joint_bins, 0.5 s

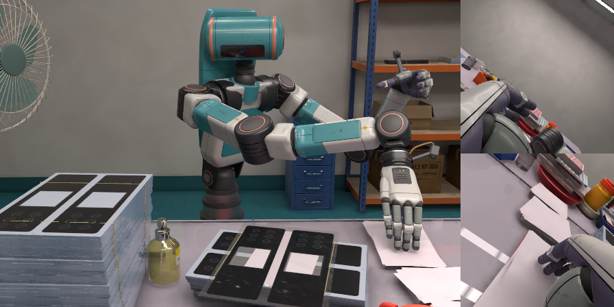R joints 95 18 -63 48 31 -90 73, 805 -238 19, 1 0 -100, 63 -78 0, 86, tips 15 -1 122, 21 102 119, 4 96 124, -13 104 120, -28 101 99. L joints 64 26 -13 105 84 -56 58, 623 55 286, -10 -99 -8, -98 11 -19, 93, tips 15 10 122, 21 -103 119, 4 -105 123, -13 -106 119, -28 -102 98. Torso joints 164. Camera 1202 -1117 428, -69 67 -25, 70 72 -1

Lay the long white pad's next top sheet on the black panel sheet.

128 128 128 128 128 128 128 220 128 128 128 128 128 128 128 125 127 128 128 128 128 128 128 128 128 128 128 128 128 128 255 128 128 128 128 128 128 128 128 128 128 128 128 128 128 128 128
